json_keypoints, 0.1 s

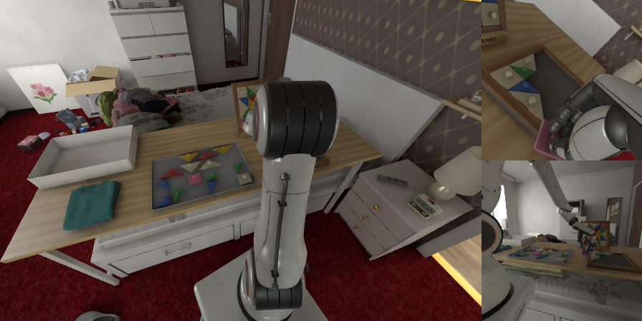R 479 -354 91, 1 -3 -100, -3 -100 3, 5, tips 21 53 177, 34 79 179, 9 79 178, -14 59 86, -30 57 77. Base. Camera 11 115 728, 60 -35 -72, -50 -86 0
{"arm": {"points": [478.1, -351.0, 210.8, 479.1, -341.7, 90.5, 478.4, -366.4, 91.1], "thumb": [21.1, 52.7, 177.0], "index": [34.2, 78.7, 178.5], "middle": [8.8, 78.6, 178.1], "ring": [-14.0, 58.6, 85.6], "little": [-30.3, 57.4, 77.2]}, "base": [0.0, 0.0, 0.000]}

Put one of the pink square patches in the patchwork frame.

{"arm": {"points": [465.4, -393.6, 202.9, 466.9, -388.8, 82.6, 463.5, -409.0, 83.5], "thumb": [22.1, 58.0, 175.7], "index": [33.5, 74.8, 177.3], "middle": [8.7, 76.5, 177.1], "ring": [-14.1, 58.7, 85.2], "little": [-29.7, 57.5, 77.2]}, "base": [-0.1, 0.0, 0.000]}
